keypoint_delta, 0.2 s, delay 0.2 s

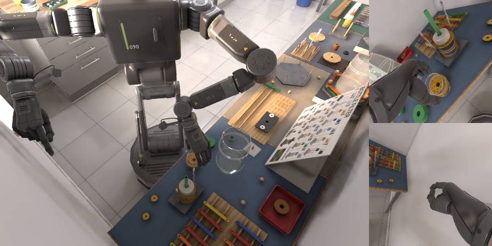R -433 581 388, 5 98 -17, 30 -18 -94, 0, tips 32 78 95, 29 110 122, 6 40 64, -10 37 59, -22 37 54. L 27 825 462, 0 100 0, -51 0 86, 78, tips 15 0 124, 21 -93 125, 4 -93 125, -13 -94 121, -28 -94 107. Base. Camera 893, -1 79 61, 100 2 0

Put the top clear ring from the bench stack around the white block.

R500500500t500500500i500500500m500500501r500500500l500500501 L500509500502500495498500503t500500500i500501500m500500500r500500500l500500500 B500500500
